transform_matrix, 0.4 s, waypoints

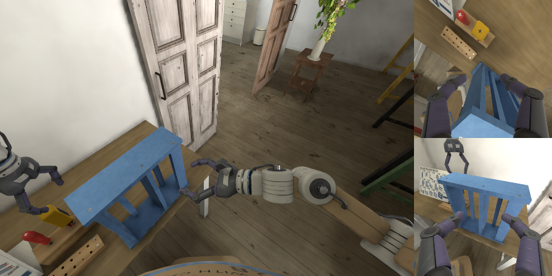R 332 41 377, 31 88 -37, 94 -33 0, 71, tips 0 -44 146, 0 43 146. L 310 445 338, -1 -1 -100, 100 3 -1, 63, tips 0 40 146, 0 -40 147. Base. Camera 93 0 815, 66 -2 -75, -4 -100 0
right matrix: 0.121 0.944 0.308 0.332 0.345 -0.331 0.878 0.041 0.931 0.000 -0.366 0.377; gripper: 0.071; thumb: 0.000 -0.044 0.146; index: 0.000 0.043 0.146
left matrix: -0.026 1.000 -0.013 0.310 1.000 0.026 -0.015 0.445 -0.014 -0.013 -1.000 0.338; gripper: 0.063; thumb: 0.000 0.040 0.146; index: 0.000 -0.040 0.147
base: 0.000 0.000 0.000

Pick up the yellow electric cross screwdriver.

right matrix: 0.121 0.944 0.308 0.332 0.344 -0.331 0.879 0.040 0.931 0.000 -0.365 0.377; thumb: 0.000 -0.045 0.145
left matrix: -0.673 0.740 0.001 0.307 0.740 0.673 -0.003 0.520 -0.003 -0.001 -1.000 0.268; gripper: 0.064; thumb: 0.000 0.039 0.145
